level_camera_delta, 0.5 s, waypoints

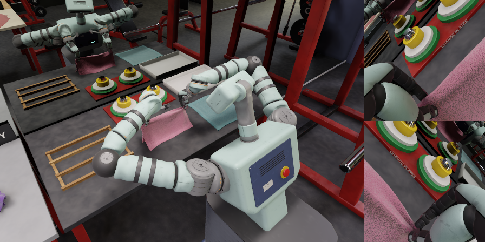R -1 729 1017, 0 100 0, -61 0 79, 0, tips 13 28 104, 14 43 103, 5 38 53. L -177 729 881, 0 100 0, 61 0 -79, 0, tips 13 -34 102, 14 -48 104, 5 -37 53. Base. Camera 840, -1 63 78, 100 1 0

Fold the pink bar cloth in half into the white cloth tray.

R529452588506492505500t506539477i508468478m500500500 L539452578506492506500t505468480i507532479m500500500 B500500500
